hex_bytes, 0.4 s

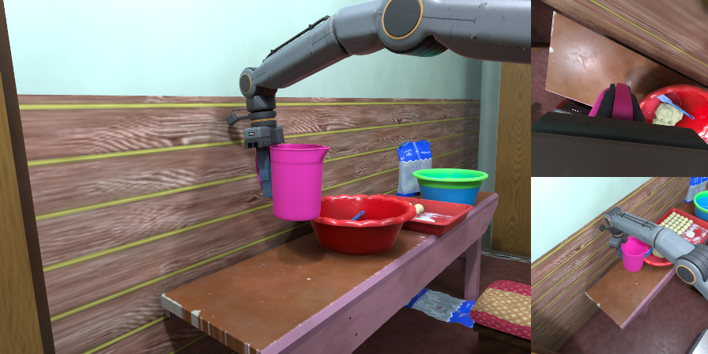R 6 188 932, 7 100 -3, 47 0 88, 21. Camera 387, -1 16 99, 100 4 0

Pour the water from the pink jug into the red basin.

8C29396F38079E35BEFFA
